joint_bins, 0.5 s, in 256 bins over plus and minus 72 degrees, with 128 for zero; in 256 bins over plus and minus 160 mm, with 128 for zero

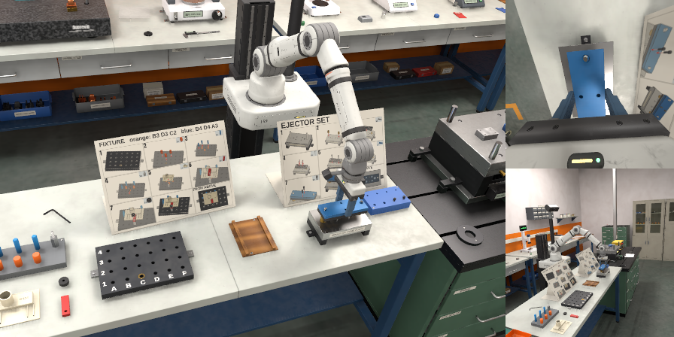R joints -4 49 82 0 49 94, 692 49 106, 0 0 -100, -100 -1 0, 56. Torso joints 562. Base. Camera 1645 -670 1150, -72 29 -63, 32 95 8

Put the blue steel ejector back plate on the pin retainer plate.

128 129 127 128 128 128 164 128 128 128 128
